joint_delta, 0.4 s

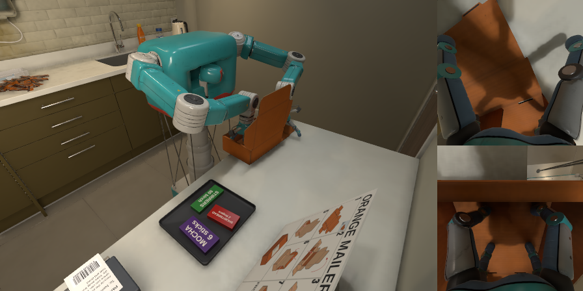R joints 78 27 -85 106 76 -79 -36, 353 -39 815, 0 0 -100, -65 76 0, 85, tips 0 -50 123, 51 0 123, 0 49 123, -50 0 123. L joints 65 44 -72 107 -108 85 88, 411 154 812, 1 1 -100, 97 22 1, 126, tips 0 95 108, 95 0 109, 0 -95 109, -96 0 108. Torso joints 420. Base. Camera 795 -690 1377, -55 60 -58, 75 66 -3

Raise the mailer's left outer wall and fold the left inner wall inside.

R495497492500486505505502t500500500i496500501m500501500r498500500 L507561487543512516388500t500501500i500500500m500499499r491500485
